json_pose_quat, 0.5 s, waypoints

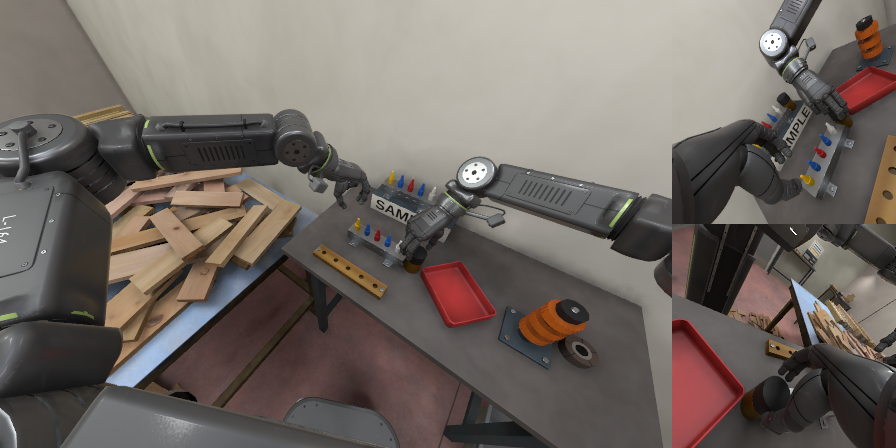R 486 -126 73, 0 0 -100, -53 85 0, 48, tips 13 9 105, 20 70 105, 6 69 105, -9 33 56, -18 33 50. L 520 46 172, 5 -7 -100, -56 82 -8, 27, tips 13 -19 104, 20 -59 105, 6 -59 105, -8 -34 56, -18 -33 50. Base. Camera 134 14 513, 67 12 -73, 17 -98 0
{"right": {"position": [0.486, -0.126, 0.073], "rotation": [0.002, 0.273, -0.962, -0.001], "gripper": 0.048, "thumb": [0.013, 0.009, 0.105], "index": [0.020, 0.070, 0.105], "middle": [0.006, 0.069, 0.105], "ring": [-0.009, 0.033, 0.056], "little": [-0.018, 0.033, 0.050]}, "left": {"position": [0.520, 0.046, 0.172], "rotation": [0.012, -0.296, 0.954, -0.038], "gripper": 0.027, "thumb": [0.013, -0.019, 0.104], "index": [0.020, -0.059, 0.105], "middle": [0.006, -0.059, 0.105], "ring": [-0.008, -0.034, 0.056], "little": [-0.018, -0.033, 0.050]}, "base": [0.000, 0.000, 0.000]}

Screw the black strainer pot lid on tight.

{"right": {"position": [0.486, -0.126, 0.069], "rotation": [0.001, 0.309, -0.951, 0.001], "gripper": 0.049, "index": [0.020, 0.071, 0.105]}, "left": {"position": [0.519, 0.045, 0.173], "little": [-0.018, -0.033, 0.048]}, "base": [0.000, 0.000, 0.001]}
